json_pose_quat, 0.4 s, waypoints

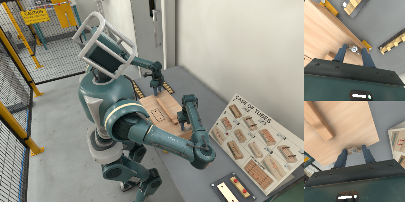R 385 -164 109, 0 0 -100, 96 -27 0, 46. L 386 217 107, 0 1 -100, 85 52 0, 45. Base. Camera -36 -741 941, 27 70 -66, 90 -42 -8
{"right": {"position": [0.385, -0.164, 0.109], "rotation": [0.002, -0.797, -0.604, -0.001], "gripper": 0.046}, "left": {"position": [0.386, 0.217, 0.107], "rotation": [0.004, -0.490, -0.872, -0.003], "gripper": 0.045}, "base": [0.000, 0.000, 0.000]}

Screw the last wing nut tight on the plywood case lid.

{"right": {"position": [0.384, -0.164, 0.109], "rotation": [0.003, -0.699, -0.715, 0.000], "gripper": 0.009}, "left": {"position": [0.386, 0.217, 0.108], "rotation": [0.006, -0.354, -0.935, -0.005], "gripper": 0.009}}
